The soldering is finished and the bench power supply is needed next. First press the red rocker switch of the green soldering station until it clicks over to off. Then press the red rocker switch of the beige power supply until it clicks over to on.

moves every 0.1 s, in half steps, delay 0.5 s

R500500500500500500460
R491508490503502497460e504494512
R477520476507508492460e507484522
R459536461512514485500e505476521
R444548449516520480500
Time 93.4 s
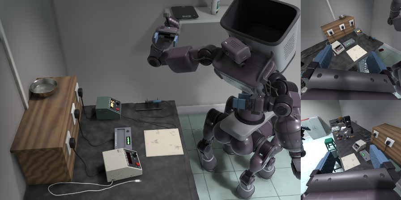C538 R518684609473514405404495526094e509753690 L589698505412518544547537580094e669766469

R438556444517522479460
R438558444516524480460
R437560451516526480460
R440564456517526479460
R440568460517526479500
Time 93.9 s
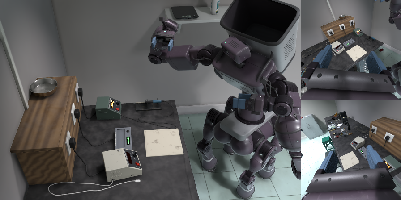C538 R510691601467525409406502535064e509748694 L589698505412518544547537580094e669766469

R441570465516526480500
R442572474516526480500
R442576482514526480500
R446578490514528480500
R449582500516528480500
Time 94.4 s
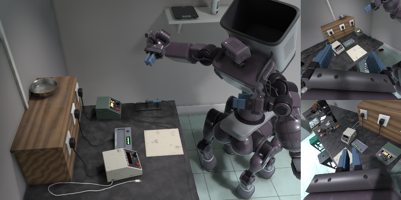C538 R493708588454545424418512556000e507734695 L589698505412518544547537580094e669766469

R452584509516526480500
R456586520515526482500
R460586526515528482500
R463584529517528483500
R463584531517526483500
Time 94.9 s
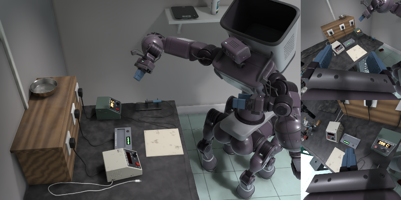C538 R478729584448565444438516576000e505722693 L589698505412518544547537580094e669766469

R465586530517526483500
R467586524519526484500
R468580516518524487500
R473570509515520489500
R479558505512516492500
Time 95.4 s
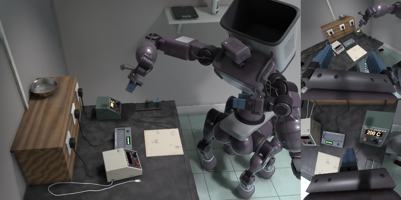C538 R467752591449580468461512591000e503726690 L589698505412518544547537580094e669766469

R487546501508510497500
R491534501
R494520500500502500500
hold
hold
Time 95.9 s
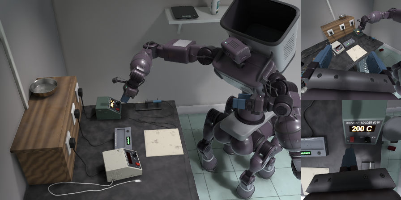C538 R459772595455589490482501598000e500738683 L589698505412518544547537580094e669766469

hold
R498514499
R496528499
R496530499
R496522499
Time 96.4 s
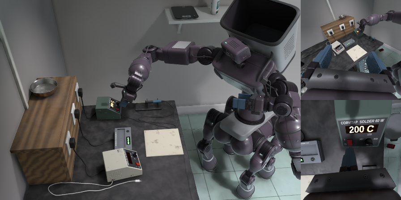C538 R458777595455589493484500599000e500741682 L589698505412518544547537580094e669766469

R498518499
R496518500
R496516500
R496516499
R496520500
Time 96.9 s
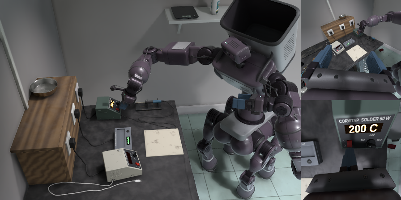C538 R457782594455589493484500599000e501743681 L589698505412518544547537580094e669766469

R494520500
R494522500
hold
hold
hold
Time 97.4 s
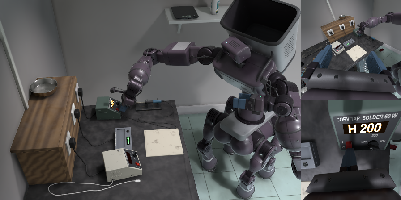C538 R456786594455589492484500599000e501745681 L589698505412518544547537580094e669766469

R502490501
R512458496
R523436474501496496500
R534436451501490498500
R537460426501488498500
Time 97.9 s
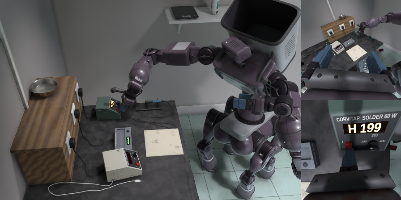C538 R456786594453588492484500599000e501746681 L589698505412517544547536580094e669766469

R536474411501488498500
R537476403501486498500
R537480403501486498500
R538488401501486498500
R536494398501486498500
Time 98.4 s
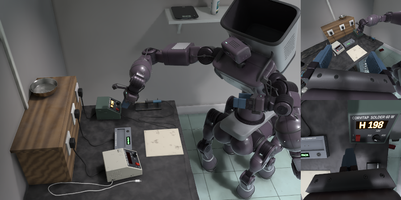C538 R463774585456589491478500598000e498744673 L589698505412518544547537580094e669766469

R534496399499486497500
R533498401499488497500
R534500399500488500500
R533502397500486500500
R532504399501486498500
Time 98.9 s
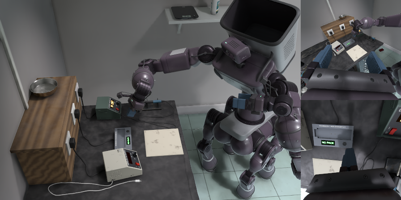C538 R473769558459590486466499594000e494751648 L589698505412518544547537580094e669766469

R529508400501486498500
R528510399500486500500
R527514401498486499500
R523516406499488497500
R518520413501490498500
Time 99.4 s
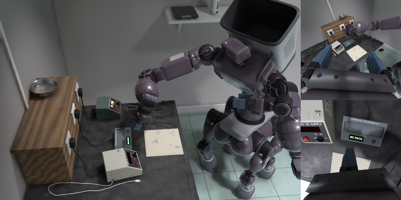C538 R482769530463591482455499589000e496752622 L589698505412518544547537580094e669766469

R512520428500490500500
R509522443498492499500
R502520462498496499500
R498516476
R498508489
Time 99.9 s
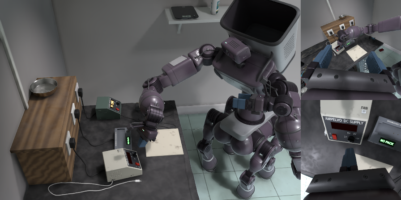C538 R488773504466592478445500583000e504751598 L589698505412518544547537580094e669766469

R499502497
hold
hold
hold
hold
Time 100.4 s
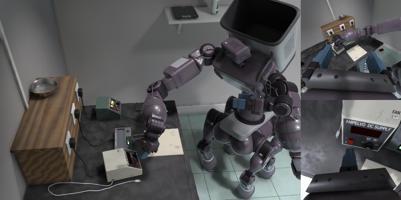C538 R489777494467592477442500581000e509750591 L589698505412518544547537580094e669766469

R490512498
R482524495
R484528496
R489520496
R493516497
R493514497
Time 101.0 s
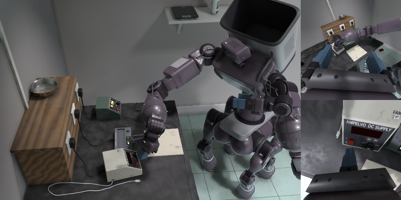C538 R488778494467591476442500581000e509750590 L589698505412518544547537580094e669766469

R493516497
R492514499
R490520498
R488524498
hold
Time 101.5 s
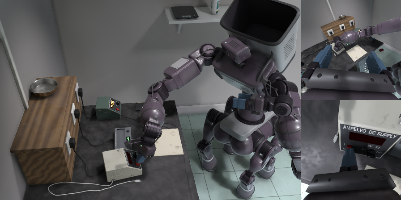C538 R485783493467592476442500581000e510751590 L589698505412518544547537580094e669766469

hold
R507494503
R523464507502500501540
R540428509500500500540
R549404512498500499540
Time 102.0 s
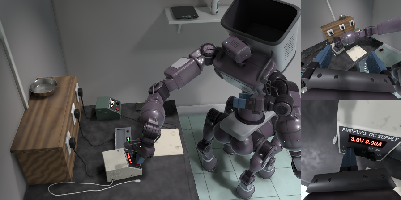C538 R484784493467591476442500581000e511751589 L589698505412518544547537580094e669766469

R544418513500500500540
R537438510503500499540
R529452507501500498540
R521462506500500500540
R511484504500500500540
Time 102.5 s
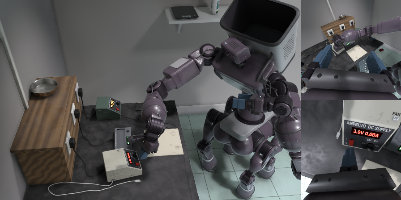C538 R492771495467591476442500581000e508748591 L589698505412517544547537580094e669766469

R502496501500500500540
R499502502500500500527
hold
R500500500
hold
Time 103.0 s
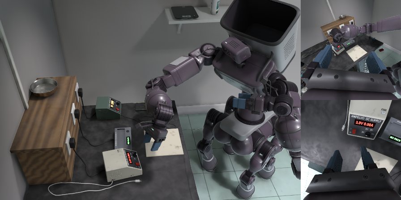C538 R499759497467591476441500581066e507744590 L589698505412518544547537580094e669766469

hold
hold
hold
hold
hold
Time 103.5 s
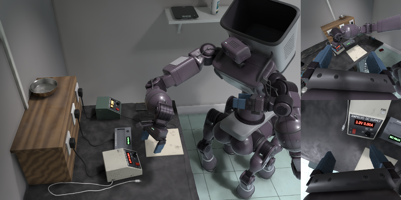C538 R498759497467591476441500581093e507744590 L589698505412518544547537580094e669766469

hold
hold
hold
hold
hold
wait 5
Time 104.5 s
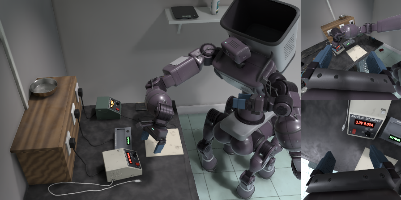C538 R499759497467591476441500581093e507744590 L589698505412518544547537580094e669766469

done
